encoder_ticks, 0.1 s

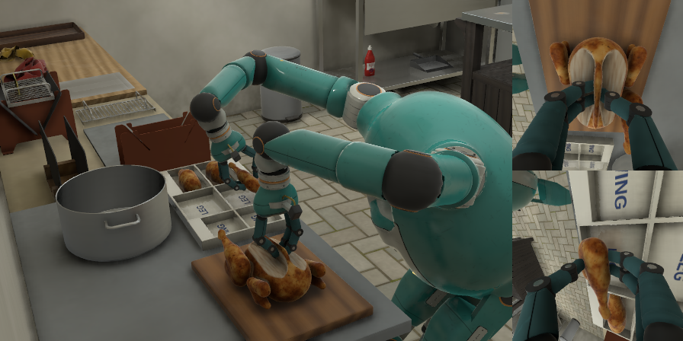R joints 123 72 -84 104 122 -102 51, 418 -212 75, -39 -7 -92, 90 15 -40, 29, tips 0 -26 144, 12 19 145, -12 21 146. L joints 140 81 -94 118 -67 86 78, 440 204 112, 0 1 -100, 97 24 0, 0, tips 0 6 144, 12 -7 146, -12 -7 146. Torso joints 369. Base. Camera 683 1290 804, -17 -89 -42, -97 22 -6
3442,2864,1090,3237,3432,889,2625,29,0,-26,144,12,19,145,-12,21,146,3638,2965,976,3391,1289,3030,2934,0,0,6,144,12,-7,146,-12,-7,146,369,0,0,2048

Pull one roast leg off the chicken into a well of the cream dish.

3424,2860,1082,3242,3415,909,2621,14,0,4,131,12,-2,137,-12,-2,137,3637,2966,976,3392,1287,3028,2934,0,0,-17,130,12,18,131,-12,12,135,370,0,0,2048
